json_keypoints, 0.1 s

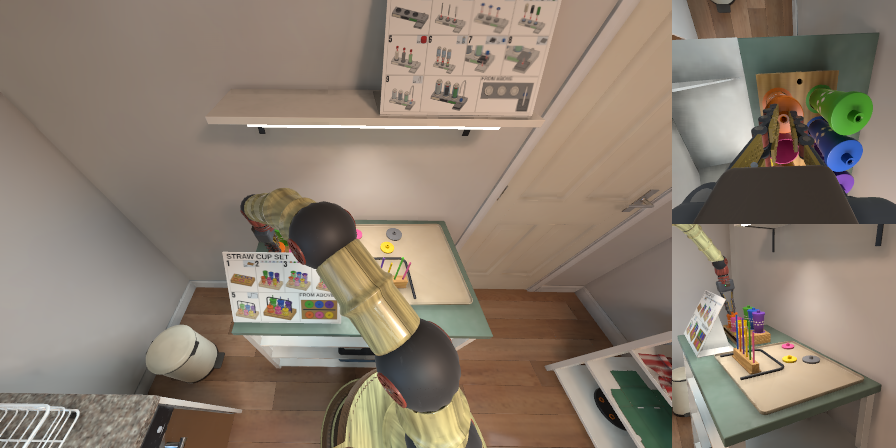R 611 450 153, 18 -1 -98, 98 -4 18, 16. Base. Camera 58 199 915, 67 0 -75, 1 -100 0
{"arm": {"points": [590.0, 451.9, 271.5, 593.8, 450.9, 150.2, 628.8, 449.5, 156.6]}, "base": [0.0, 0.0, 0.000]}

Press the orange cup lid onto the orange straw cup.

{"arm": {"points": [604.5, 450.0, 271.1, 604.4, 449.6, 150.7, 624.3, 448.8, 152.3]}, "base": [0.1, 0.2, 0.000]}
